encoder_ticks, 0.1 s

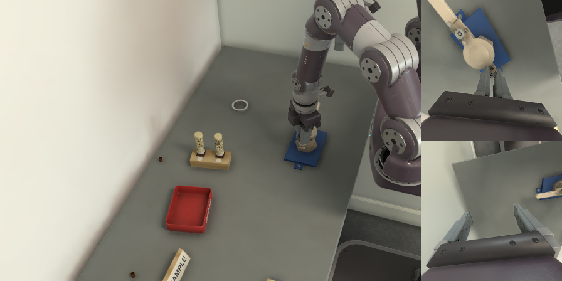R joints 34 11 24 118 0 28 -34, 311 -363 214, 0 0 -100, 0 100 0, 94. L joints -36 37 23 106 -1 13 83, 343 -16 90, 1 0 -100, -71 70 0, 13. Torso joints 831. Base. Camera 95 1053 1215, 32 -62 -72, -92 -37 -9
2440,2170,2316,3392,2048,2363,1656,94,1640,2470,2315,3259,2032,2192,2987,13,831,0,0,2048

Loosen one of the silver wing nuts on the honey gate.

2440,2170,2316,3393,2047,2362,1657,94,1642,2465,2320,3261,2041,2187,3113,0,831,0,0,2048
